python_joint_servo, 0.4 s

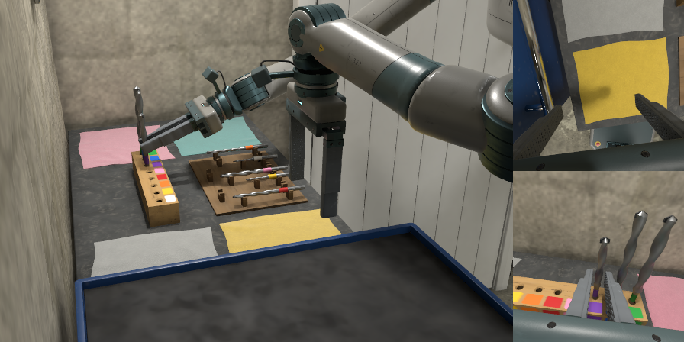R joints 44 23 -63 77 -9 -33 65, 849 -104 895, 90 24 -38, 25 -97 0, 21. L joints 54 47 -60 115 69 -101 74, 531 263 954, 0 0 -100, 25 -97 0, 128. Torso joints 816. Camera 656 1120 1378, -4 -91 -41, -100 4 -1
right.servo_j([0.765, 0.410, -1.100, 1.338, -0.160, -0.583, 1.141])
right.gripper.move(0.021)
left.servo_j([0.939, 0.822, -1.046, 2.013, 1.202, -1.767, 1.292])
left.gripper.move(0.128)
torso.move(0.816)

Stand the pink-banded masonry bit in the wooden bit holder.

right.servo_j([0.757, 0.425, -1.099, 1.373, -0.158, -0.602, 1.139])
